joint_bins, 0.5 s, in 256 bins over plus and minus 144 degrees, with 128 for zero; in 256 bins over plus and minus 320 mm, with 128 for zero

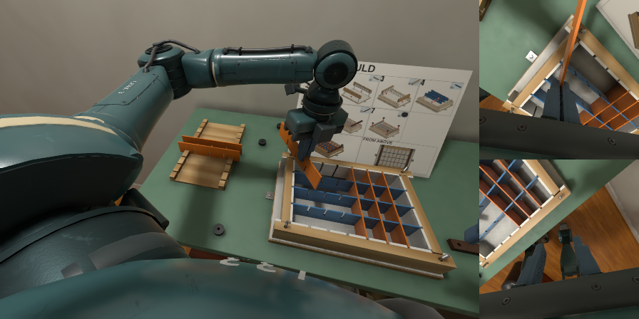R joints 100 42 -85 114 -78 98 -107, 391 -146 209, 0 0 -100, 0 -100 0, 41. L joints 87 40 -82 104 89 -97 -61, 450 155 143, 0 1 -100, 82 -57 -1, 2. Torso joints 411. Base. Head 40 46. Camera 91 52 480, 53 45 -72, 64 -77 0

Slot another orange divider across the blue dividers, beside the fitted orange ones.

128 128 128 128 128 128 128 94 127 112 127 121 126 129 115 0 128 128 128 128 128 128
